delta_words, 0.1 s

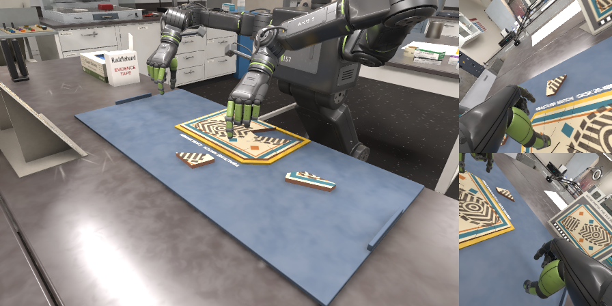R -195 315 976, 0 100 -1, -37 -1 -93, 30, tips 15 15 125, 15 78 125, 6 44 74, -10 40 66, -22 39 60. L 32 321 691, -4 100 -7, 48 9 87, 52, tips 15 0 125, 15 -91 125, 6 -43 74, -10 -40 66, -21 -39 60. Base. Camera 399, 1 49 87, 100 -2 0

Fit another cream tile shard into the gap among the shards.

R down 1 tipaway 0 close 1t500500500i500499500m500500500r500500500l500500500 L left 49 down 1 near 25 tipaway 1 cw 17 tipright 1 close 1t500498500i500499500m500499500r501500500l500500500 B500500500
